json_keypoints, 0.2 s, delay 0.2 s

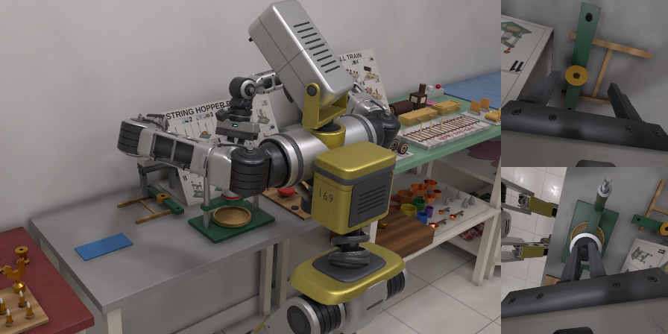R 322 58 196, -14 26 -96, 87 50 0, 14. L 539 177 59, 0 0 -100, 0 100 0, 83. Base. Camera -841 935 854, 71 -57 -42, -62 -79 3
{"right": {"points": [339.7, 26.9, 310.7, 307.5, 49.1, 196.0, 337.3, 66.2, 196.0]}, "left": {"points": [539.1, 177.1, 178.9, 539.1, 228.6, 59.0, 538.8, 125.6, 58.9]}, "base": [0.0, 0.0, 0.000]}

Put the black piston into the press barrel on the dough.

{"right": {"points": [339.9, 27.0, 305.6, 313.9, 52.7, 190.9, 331.3, 62.6, 190.9]}, "base": [-0.2, 0.0, 0.000]}
